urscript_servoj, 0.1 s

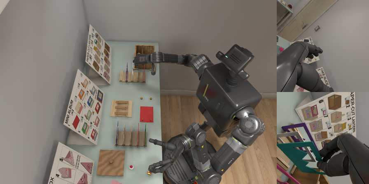R joints -31 40 44 130 13 -82 4, 249 -600 165, -15 -57 -81, 93 -37 9, 0, tips 15 42 124, 24 53 125, 6 54 125, -10 41 62, -21 39 56. L joints 46 16 -19 129 -14 -85 114, 535 189 496, 90 -43 0, -43 -90 -5, 96, tips 15 12 123, 21 -106 124, 4 -106 125, -13 -107 122, -28 -104 102. Torso joints 338. Base. Camera 746 507 1393, -25 -56 -79, -92 40 1
servoj([-0.5438, 0.6952, 0.7762, 2.2720, 0.2346, -1.4249, 0.0698]) # right
rq_move(255) # right
set_thumb([0.015, 0.042, 0.124]) # right
set_index([0.024, 0.053, 0.125]) # right
set_middle([0.006, 0.054, 0.125]) # right
set_ring([-0.010, 0.041, 0.062]) # right
set_little([-0.021, 0.039, 0.056]) # right
servoj([0.7991, 0.2745, -0.3350, 2.2441, -0.2503, -1.4842, 1.9892]) # left
rq_move(0) # left
set_thumb([0.015, 0.012, 0.123]) # left
set_index([0.021, -0.106, 0.124]) # left
set_middle([0.004, -0.106, 0.125]) # left
set_ring([-0.013, -0.107, 0.122]) # left
set_little([-0.028, -0.104, 0.102]) # left
set_torso([0.338])
set_base([0.000, 0.000, 0.0000])

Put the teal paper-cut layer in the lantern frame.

servoj([-0.5109, 0.7841, 0.8939, 2.3130, 0.3612, -1.5668, 0.0314]) # right
set_thumb([0.017, 0.061, 0.116]) # right
set_index([0.021, 0.044, 0.121]) # right
set_middle([0.005, 0.045, 0.121]) # right
set_ring([-0.010, 0.041, 0.060]) # right
set_little([-0.021, 0.039, 0.055]) # right
servoj([0.7999, 0.2747, -0.3339, 2.2444, -0.2488, -1.4851, 1.9885]) # left
